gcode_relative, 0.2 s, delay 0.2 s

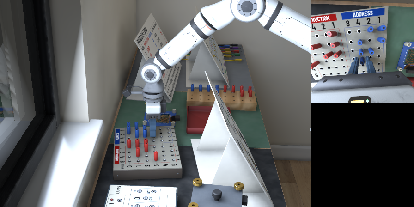R 688 -150 66, 1 0 -100, 3 -100 0, 22. Base. Camera 703 1344 880, -1 -90 -43, -100 2 0

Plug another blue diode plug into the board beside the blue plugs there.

G91 G1 X0.3 Y0.0 Z10.5 A0.0 B0.0 C0.0 S17.7
